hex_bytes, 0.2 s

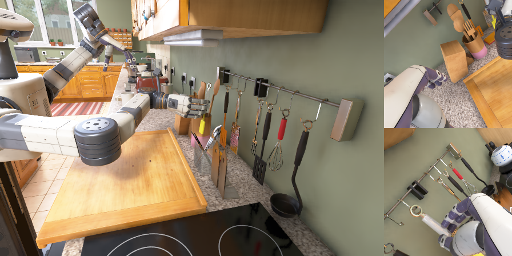R 54 197 751, 90 13 41, 41 -4 -91, 9, tips 15 36 124, 21 61 125, 4 59 126, -13 54 122, -27 57 109. L -311 100 914, 0 100 0, -96 0 -28, 96, tips 15 12 123, 21 -106 124, 4 -106 125, -13 -107 122, -28 -104 102. Base. Camera 439, 1 37 93, 100 -3 0

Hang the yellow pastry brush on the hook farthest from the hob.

80B86B9A6800800800FFF800800800800800800800800800800800800800800800800800800800800800000800800800800800800800800800800800800800800800800800800
